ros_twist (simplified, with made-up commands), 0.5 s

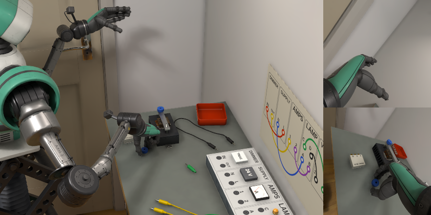R 416 -219 18, -1 0 -100, 89 46 -1, 36, tips 15 22 124, 24 72 125, 7 72 126, -10 40 65, -21 39 58. L 522 112 362, 74 -67 -8, -66 -70 -27, 96, tips 15 12 123, 21 -106 124, 4 -106 125, -13 -107 122, -28 -104 102. Camera -300 -1540 1242, 42 70 -57, 86 -51 0

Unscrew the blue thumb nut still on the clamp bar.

right_twist: {linear: {x: 0.000, y: 0.000, z: 0.065}, angular: {x: 0.00, y: 0.00, z: -0.02}}
right_gripper: {position: 0.036}
right_thumb: {thumb_x: 0.000, thumb_y: 0.000, thumb_z: 0.000}
right_index: {index_x: 0.000, index_y: 0.000, index_z: 0.000}
right_middle: {middle_x: 0.000, middle_y: 0.000, middle_z: 0.000}
right_ring: {ring_x: 0.000, ring_y: 0.000, ring_z: 0.000}
right_little: {little_x: -0.001, little_y: 0.001, little_z: 0.002}
left_twist: {linear: {x: 0.000, y: 0.000, z: 0.000}, angular: {x: 0.00, y: 0.00, z: 0.00}}
left_gripper: {position: 0.096}
left_thumb: {thumb_x: 0.000, thumb_y: 0.000, thumb_z: 0.000}
left_index: {index_x: 0.000, index_y: 0.000, index_z: 0.000}
left_middle: {middle_x: 0.000, middle_y: 0.000, middle_z: 0.000}
left_ring: {ring_x: 0.000, ring_y: 0.000, ring_z: 0.000}
left_little: {little_x: 0.000, little_y: 0.000, little_z: 0.000}
